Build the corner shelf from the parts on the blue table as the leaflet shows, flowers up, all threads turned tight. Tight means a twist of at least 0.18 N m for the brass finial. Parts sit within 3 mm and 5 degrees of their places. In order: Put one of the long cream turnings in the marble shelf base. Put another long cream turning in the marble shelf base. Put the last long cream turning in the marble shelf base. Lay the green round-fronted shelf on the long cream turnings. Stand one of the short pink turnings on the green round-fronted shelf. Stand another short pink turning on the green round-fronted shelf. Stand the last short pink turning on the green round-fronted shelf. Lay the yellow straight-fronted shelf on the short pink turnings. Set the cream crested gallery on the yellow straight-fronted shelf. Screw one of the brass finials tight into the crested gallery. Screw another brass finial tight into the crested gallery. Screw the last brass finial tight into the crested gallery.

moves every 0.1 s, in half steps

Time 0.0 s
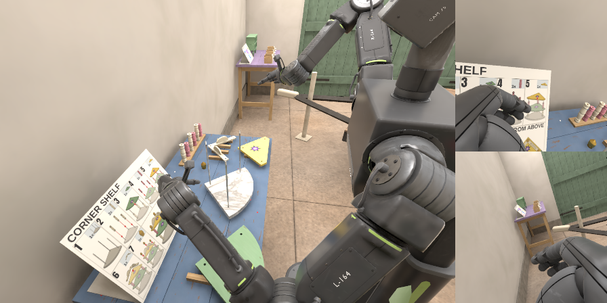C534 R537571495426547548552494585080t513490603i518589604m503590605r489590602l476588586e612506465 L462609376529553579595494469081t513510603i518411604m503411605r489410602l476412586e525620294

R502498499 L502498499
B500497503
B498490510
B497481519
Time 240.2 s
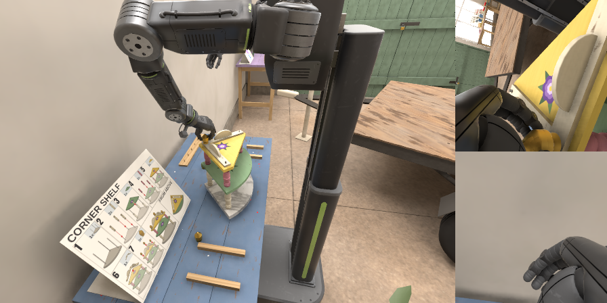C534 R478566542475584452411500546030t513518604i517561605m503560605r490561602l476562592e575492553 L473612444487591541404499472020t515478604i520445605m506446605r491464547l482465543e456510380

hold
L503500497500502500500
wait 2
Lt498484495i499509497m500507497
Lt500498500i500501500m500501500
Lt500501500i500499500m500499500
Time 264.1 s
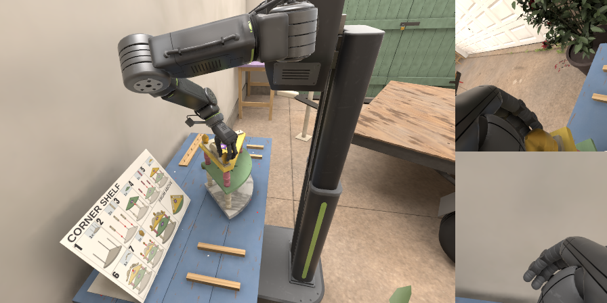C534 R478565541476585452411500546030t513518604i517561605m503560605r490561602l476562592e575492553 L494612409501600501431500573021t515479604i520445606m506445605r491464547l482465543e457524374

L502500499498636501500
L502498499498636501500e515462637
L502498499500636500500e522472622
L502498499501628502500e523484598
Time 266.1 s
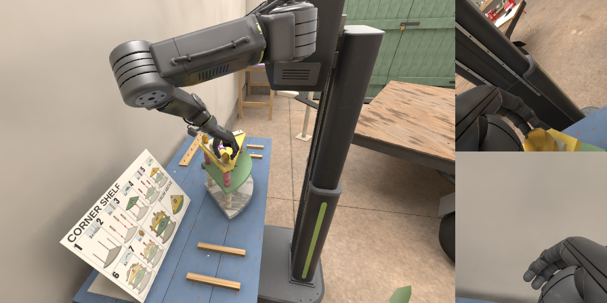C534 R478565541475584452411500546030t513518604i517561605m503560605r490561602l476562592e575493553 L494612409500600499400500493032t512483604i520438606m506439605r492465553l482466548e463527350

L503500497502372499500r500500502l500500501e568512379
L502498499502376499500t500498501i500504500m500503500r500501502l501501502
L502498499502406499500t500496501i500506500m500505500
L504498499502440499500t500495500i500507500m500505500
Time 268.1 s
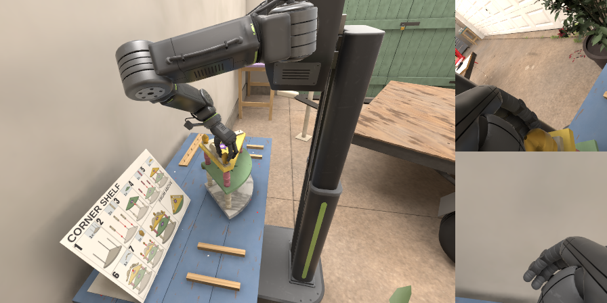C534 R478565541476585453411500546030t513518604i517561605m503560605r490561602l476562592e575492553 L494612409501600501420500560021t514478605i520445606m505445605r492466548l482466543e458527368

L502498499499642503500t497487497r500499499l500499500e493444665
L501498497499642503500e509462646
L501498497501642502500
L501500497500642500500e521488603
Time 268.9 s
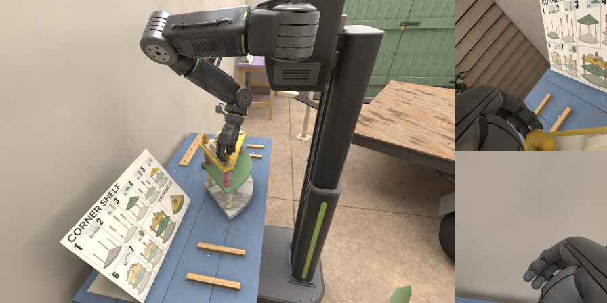C534 R478565541475584452411500546030t513518604i517561605m503560605r490561602l476562592e575492553 L494612409501600500544500590021t513478605i520444606m505444605r492465547l482465543e460518404

L504500499500440500500i500499500m500499500e490502467
L504500499500406500500t500502500i500499500m500499500
L502500499500384500500t500502500i500498500m500498500
L501500497500374500500t500503500i500498500m500498500e482508406
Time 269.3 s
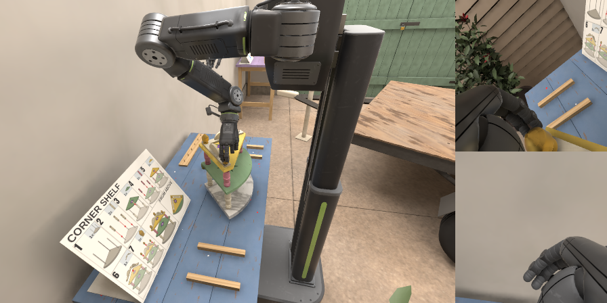C534 R478565541475584452411500546030t513518604i517561605m503560605r490561602l476562592e575492553 L494612409500600500509500600025t512480605i521442606m505442606r492465547l482465543e458519395

L499500496500372500500t500504500i499495499m500496500r500501503l500500501
L501500497500370500500t500503500i499497499m500497500l500502504
L501498497500370500500t500501500r500502504l500501503
L501498497500370500500r500501505e511528364
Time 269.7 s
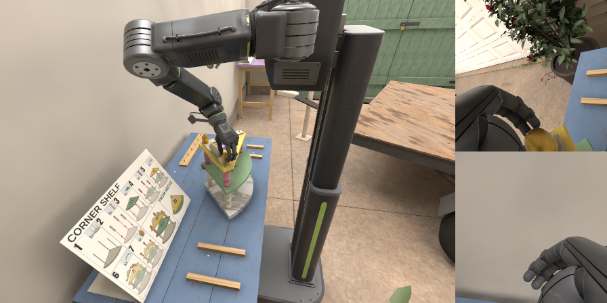C534 R478565541475584452411500546030t513518604i517561605m503560605r490561602l476562592e575492553 L494612409500600500430500572032t512483605i520438605m505439606r492466550l482467546e456521377

L501500497502370499500i500501500l500500501e527542349
L500500496502370499500l500500501
L500500496500370500500l500500501
L500500496500370500500r500500501l500500501
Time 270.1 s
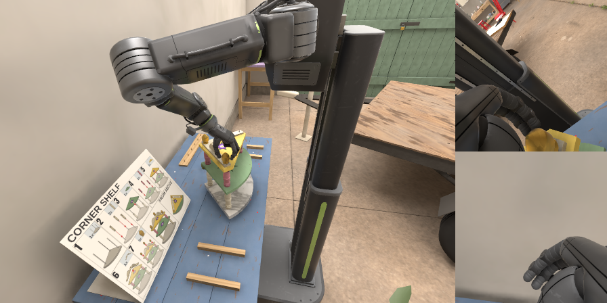C534 R478565541475584452411500546030t513518604i517561605m503560605r490561602l476562592e575492553 L494612409500600500400500503032t512483605i520439605m505439606r492467554l482466547e461526353

L501500497500370500500l501501503e567520375
L503500497502370499500
L503498497502390499500t500494499i500505500m500506499
L503498497502424499500
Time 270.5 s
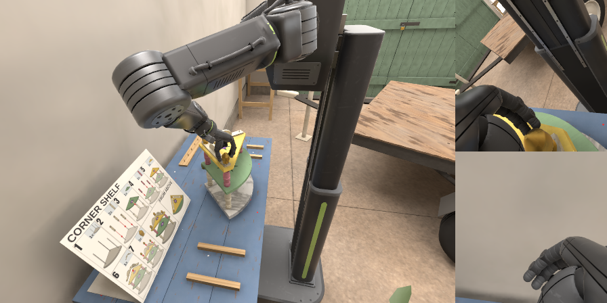C534 R478565541475584452411500546030t513518604i517561605m503560605r490561602l476562592e575492553 L494612409501600499424500435030t512482605i520440605m505440606r492467555l482467550e472529334

L504498499503458501500t500494500i500505500e531508463
L502498499503480501500t500501500i500505500m500505500
L502500499t501497500i500501500m500501500
Lt502492498i499502499m500503499r500499499l500499499
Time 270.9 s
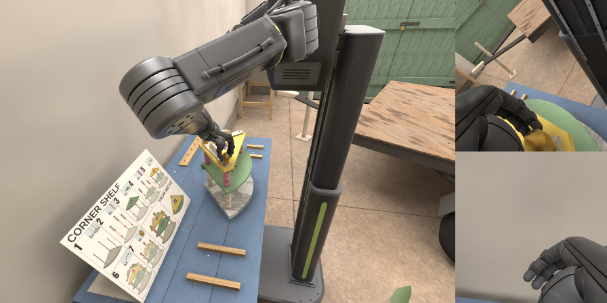C534 R478565541475584452411500546030t513518604i517561605m503560605r490561602l476562592e575493553 L494612409501600500438500421024t512480605i520444606m505444606r492467555l482467550e476530329

Lt502486497i499504499m500504498r500500497l500500498
Lt502487497i499504499
Lt502487497i500506499m500506498l501500498
Lr500500498l501500498
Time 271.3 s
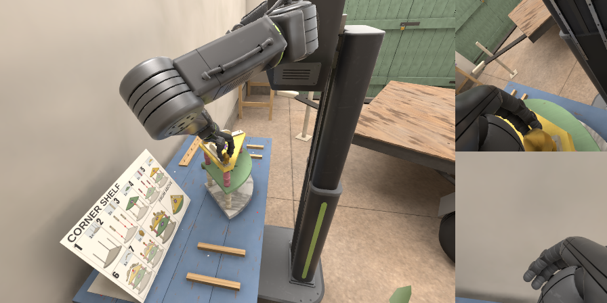C534 R478565541475584452411500546030t513518604i517561605m503560605r490561602l476562592e575493553 L494612409500600500438501421021t512478604i520444605m505444605r492467552l483467547e476530329

L504500500r500500498
Lr500500498l500500498
hold
L504500499r499500498l500500498
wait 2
L504500499500546500500r500499499l500499499
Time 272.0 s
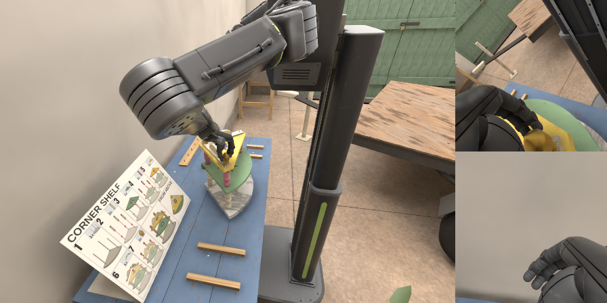C534 R478565541475584452411500546030t513518604i517561605m503560605r490561602l476562592e575492553 L494612409500600500438500421021t512479605i520445605m505444605r492467549l482467544e476530329

L504500499500594500500
L504500499500628500500
L502500499500638500500e434504610
L504500499499640498500r500499499l500499499
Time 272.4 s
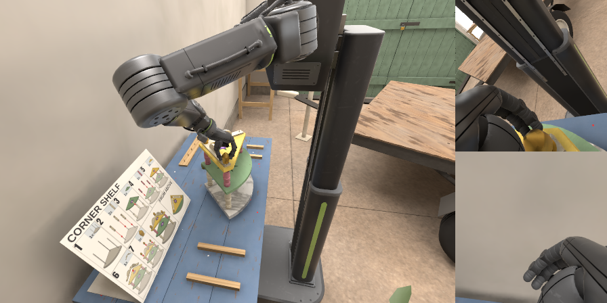C534 R478566541475584452411500546030t513518604i517561605m503560605r490561602l476562592e575492553 L494612409500600500404500472021t513479605i520445605m505445605r492466548l482466544e467530342

L504500499500642500500e444498632
L504500499500642500500e449480645
L504500499500642500500e456458663
L502498499498642501500e467438676
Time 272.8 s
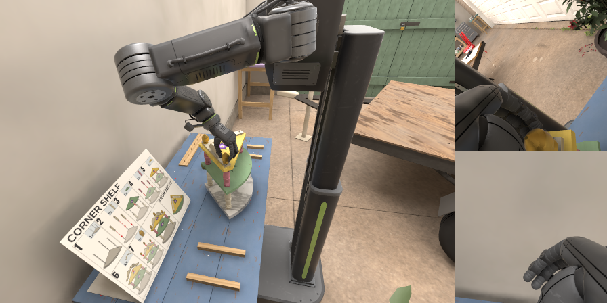C534 R478565541475585453411500546030t513518604i517561605m503560605r490561602l476562592e575492553 L494612409500600501414500552021t515479605i520445605m505446605r492465547l482465543e458528365

L501500497498642501500t498486496m500503499r500499499e485440672
L501500497499642503500
L501498497499642503500e513470634
L501498497499642503500t497488497i498507498
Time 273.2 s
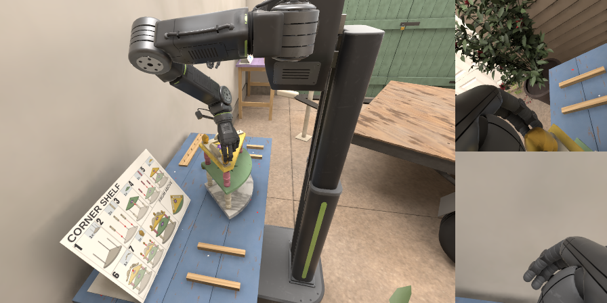C534 R478566542475584452411500546030t513518604i517561605m503560605r490561602l476562592e575492553 L494612409500600501481499598021t514478604i521444606m505445605r492464547l482465543e457519391

L501500497498636501500e523494598
L501500497500602500500
L504498499500558500500t499491498i499505499m500504499
L504498499500506500500t500497500i500502500m500501500
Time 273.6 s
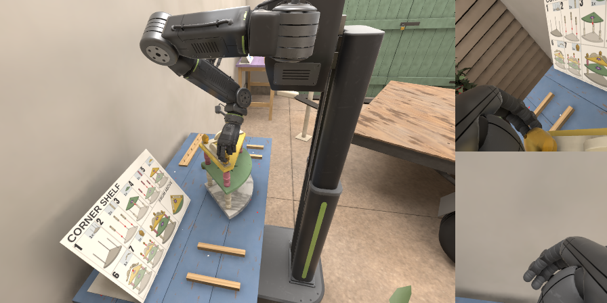C534 R478565541475584452411500546030t513518604i517561605m503560605r490561602l476562592e575493552 L494612409501600500542500591021t513478604i520443606m505444605r492464547l482465543e460518403

L502500499500464500500t500501500i501500500m500499500
L502500499500422500500t500502500i500499500e489502459
L501500497501394502500t501502500i500498500m500499500
L501500497501378502500t501502500i499498500m500498500
